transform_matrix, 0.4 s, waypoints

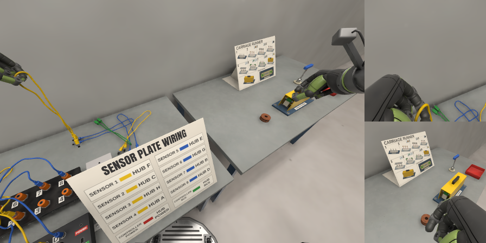R 469 -361 340, 29 37 -88, 77 -63 -1, 11, tips 17 29 106, 17 65 108, 6 44 74, -10 40 66, -22 39 60. L 455 445 400, 20 -38 -90, -87 -49 1, 0, tips 17 -38 106, 20 -48 107, 7 -45 63, -10 -43 56, -22 -42 51. Base. Head 0 48. Camera 101 0 620, 67 0 -74, 0 -100 0
right matrix: 0.563 0.773 0.292 0.469 0.681 -0.634 0.366 -0.361 0.468 -0.007 -0.883 0.340; gripper: 0.011; thumb: 0.017 0.029 0.106; index: 0.017 0.065 0.108; middle: 0.006 0.044 0.074; ring: -0.010 0.040 0.066; little: -0.022 0.039 0.060
left matrix: 0.446 -0.871 0.204 0.455 -0.782 -0.491 -0.385 0.445 0.435 0.012 -0.900 0.400; gripper: 0.000; thumb: 0.017 -0.038 0.106; index: 0.020 -0.048 0.107; middle: 0.007 -0.045 0.063; ring: -0.010 -0.043 0.056; little: -0.022 -0.042 0.051
base: 0.000 0.000 0.000
head: 0.000 0.839

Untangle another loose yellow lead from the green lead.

right matrix: 0.563 0.773 0.292 0.468 0.681 -0.634 0.367 -0.361 0.469 -0.008 -0.883 0.340; little: -0.021 0.039 0.059
left matrix: 0.447 -0.871 0.205 0.454 -0.782 -0.491 -0.384 0.445 0.435 0.012 -0.900 0.400; thumb: 0.019 -0.053 0.097; index: 0.023 -0.034 0.097; middle: 0.007 -0.044 0.063; little: -0.021 -0.041 0.052
head: -0.001 0.837
